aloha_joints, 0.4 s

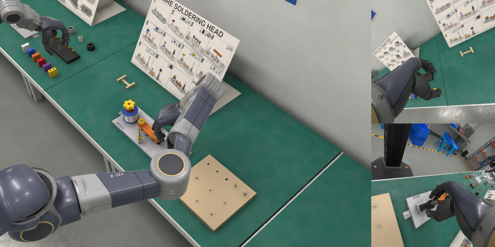R joints 18 86 -85 42 119 -100 -103, 545 -106 97, 0 0 -100, -64 77 0, 31, tips 15 24 125, 24 70 126, 6 70 126, -10 41 66, -22 39 59. L joints 84 102 -84 103 81 -63 39, 481 398 193, 0 0 -100, -97 -26 0, 48, tips 15 -15 124, 24 -78 125, 6 -78 125, -10 -40 66, -21 -39 60. Torso joints 508. Base. Camera 11 -756 1097, 45 49 -74, 73 -68 0
[1.471, 1.781, -1.459, 1.799, 1.413, -1.108, 0.689, 0.50, 0.015, -0.015, 0.124, 0.024, -0.078, 0.125, 0.006, -0.078, 0.125, -0.010, -0.040, 0.066, -0.021, -0.039, 0.060, 0.318, 1.494, -1.483, 0.728, 2.082, -1.737, -1.803, 0.33, 0.015, 0.024, 0.125, 0.024, 0.070, 0.126, 0.006, 0.070, 0.126, -0.010, 0.041, 0.066, -0.022, 0.039, 0.059, 0.508, 0.000, 0.000, 0.000]

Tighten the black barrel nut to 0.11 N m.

[1.470, 1.781, -1.459, 1.798, 1.413, -1.108, 0.689, 0.51, 0.015, -0.015, 0.124, 0.024, -0.078, 0.125, 0.006, -0.078, 0.125, -0.010, -0.040, 0.066, -0.021, -0.039, 0.060, 0.320, 1.494, -1.484, 0.732, 2.080, -1.734, -1.800, 0.20, 0.015, 0.030, 0.125, 0.024, 0.064, 0.126, 0.006, 0.065, 0.126, -0.010, 0.041, 0.065, -0.021, 0.039, 0.059, 0.508, 0.000, 0.000, 0.000]
